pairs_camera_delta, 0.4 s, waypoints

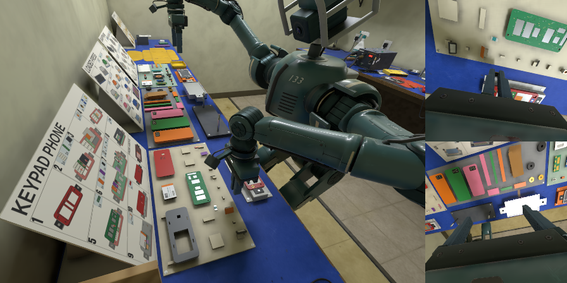R -151 -404 875, -5 80 59, -30 -58 76, 110. L 65 128 568, -4 80 59, -31 -57 76, 8. Base. Camera 480, 5 -80 -59

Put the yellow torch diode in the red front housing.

R: position x=+0 y=+0 z=+0 | L: position x=+8 y=-54 z=+70 rotation rx=+0.2 ry=-0.5 rz=-0.6 grip=-2 | base forward=+0 left=+0 turn_left=+0.0
